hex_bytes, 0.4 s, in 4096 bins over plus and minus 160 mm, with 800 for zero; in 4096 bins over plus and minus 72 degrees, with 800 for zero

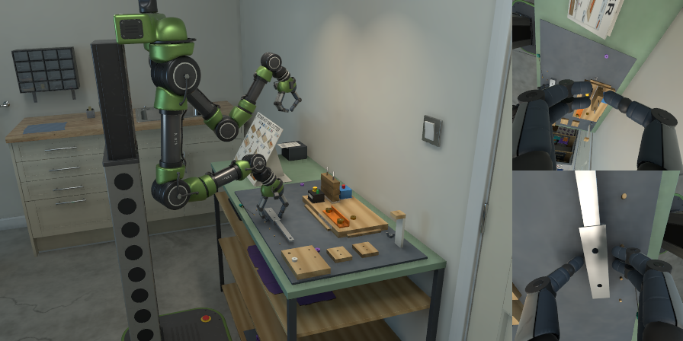R 41 752 1571, 0 100 0, -96 0 -26, 41, tips 0 -30 146, 12 28 146, -12 29 147. L 131 420 1935, 6 99 -10, 86 0 51, 15, tips 0 16 130, 12 -15 131, -12 -16 130. Base. Camera 778, -1 34 94, 100 3 0

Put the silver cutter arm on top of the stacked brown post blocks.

800800800800800800C3F80085B8008007BB8018007A17FF800800800800800800E0A800800800800800800800800800800800800
